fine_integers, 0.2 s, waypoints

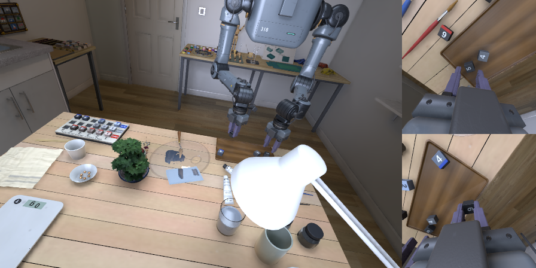R 405 -135 71, 1 -1 -100, -73 -68 0, 24. L 470 47 71, 0 1 -100, -74 -67 -1, 37. Base. Camera 1204 -272 616, -80 -2 -59, -13 98 13
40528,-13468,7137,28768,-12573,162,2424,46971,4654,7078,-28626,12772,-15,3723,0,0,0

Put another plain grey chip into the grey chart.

40553,-17262,7137,29486,-10651,182,25,46890,1219,7087,-28641,12802,-39,3723,-3,-14,0
